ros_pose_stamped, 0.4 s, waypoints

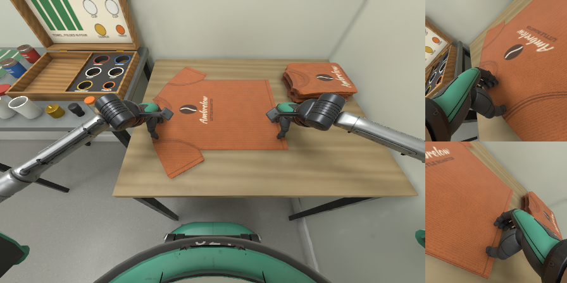R 476 -227 16, 0 -1 -100, 100 1 0, 55, tips 15 12 124, 21 82 125, 4 82 125, -12 83 122, -28 85 109. L 474 194 16, 0 0 -100, -100 0 0, 56, tips 15 -11 124, 21 -82 125, 4 -82 125, -12 -83 122, -27 -85 109. Base. Head 0 50. Camera 133 0 470, 53 0 -85, 0 -100 0
right_pose: {position: {x: 0.4764, y: -0.2274, z: 0.0156}, orientation: {x: 0.704, y: 0.710, z: -0.001, w: 0.005}}
right_gripper: {position: 0.0554}
right_thumb: {thumb_x: 0.0152, thumb_y: 0.0117, thumb_z: 0.1241}
right_index: {index_x: 0.0210, index_y: 0.0819, index_z: 0.1253}
right_middle: {middle_x: 0.0041, middle_y: 0.0823, middle_z: 0.1250}
right_ring: {ring_x: -0.0124, ring_y: 0.0831, ring_z: 0.1217}
right_little: {little_x: -0.0277, little_y: 0.0851, little_z: 0.1091}
left_pose: {position: {x: 0.4744, y: 0.1936, z: 0.0157}, orientation: {x: -0.707, y: 0.707, z: -0.001, w: 0.001}}
left_gripper: {position: 0.0556}
left_thumb: {thumb_x: 0.0153, thumb_y: -0.0115, thumb_z: 0.1241}
left_index: {index_x: 0.0210, index_y: -0.0819, index_z: 0.1254}
left_middle: {middle_x: 0.0040, middle_y: -0.0822, middle_z: 0.1250}
left_ring: {ring_x: -0.0124, ring_y: -0.0832, ring_z: 0.1216}
left_little: {little_x: -0.0275, little_y: -0.0849, little_z: 0.1091}
base: {forward: 0.0000, left: 0.0000, turn_left: 0.000}
head: {pan: 0.001, tilt: 0.874}

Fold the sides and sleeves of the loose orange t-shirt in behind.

right_pose: {position: {x: 0.4764, y: -0.2274, z: 0.0114}, orientation: {x: 0.704, y: 0.710, z: -0.003, w: 0.003}}
right_gripper: {position: 0.0559}
right_thumb: {thumb_x: 0.0141, thumb_y: 0.0105, thumb_z: 0.1249}
right_index: {index_x: 0.0210, index_y: 0.0809, index_z: 0.1253}
right_middle: {middle_x: 0.0040, middle_y: 0.0809, middle_z: 0.1255}
right_ring: {ring_x: -0.0124, ring_y: 0.0791, ring_z: 0.1217}
right_little: {little_x: -0.0277, little_y: 0.0811, little_z: 0.1091}
left_pose: {position: {x: 0.4742, y: 0.1936, z: 0.0134}, orientation: {x: -0.707, y: 0.707, z: 0.000, w: 0.000}}
left_gripper: {position: 0.0513}
left_thumb: {thumb_x: 0.0153, thumb_y: -0.0164, thumb_z: 0.1241}
left_index: {index_x: 0.0210, index_y: -0.0800, index_z: 0.1254}
left_middle: {middle_x: 0.0040, middle_y: -0.0813, middle_z: 0.1249}
left_ring: {ring_x: -0.0124, ring_y: -0.0782, ring_z: 0.1216}
left_little: {little_x: -0.0275, little_y: -0.0799, little_z: 0.1091}
base: {forward: 0.0000, left: 0.0001, turn_left: 0.000}
